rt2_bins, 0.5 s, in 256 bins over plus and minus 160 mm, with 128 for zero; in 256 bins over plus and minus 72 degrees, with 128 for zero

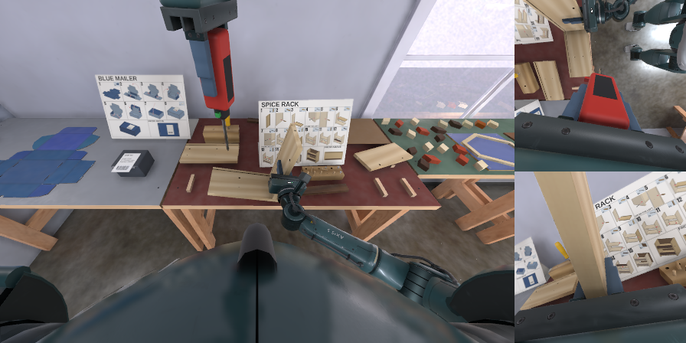R 535 -92 955, 100 3 -4, 2 -98 -21, 16. L 407 67 1288, 1 1 -100, -96 28 0, 42. Base. Head 0 49. Camera 108 0 1403, 66 0 -75, 0 -100 0

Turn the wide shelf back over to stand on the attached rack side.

0 128 126 108 105 127 129 254 128 128 128 128 128 128 182 128 128 128 128 128
